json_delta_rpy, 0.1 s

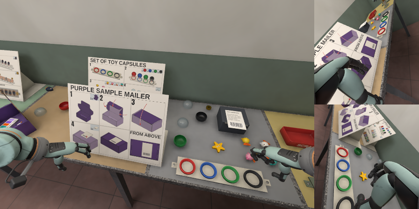R 379 -269 954, 2 2 -100, 74 67 3, 28, tips 13 11 91, 13 67 92, 5 37 62. L 323 326 931, 3 -2 -100, -71 71 -3, 66, tips 12 0 104, 18 -78 105, 3 -78 105. Base. Camera 126 13 1407, 73 12 -67, 15 -99 -1

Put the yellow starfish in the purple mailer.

{"right": {"position": {"x": 18.4, "y": 8.5, "z": -7.6}, "rotation": {"roll": 0.0, "pitch": 0.0, "yaw": 0.8}}, "left": {"position": {"x": -0.7, "y": 0.0, "z": 0.2}}}
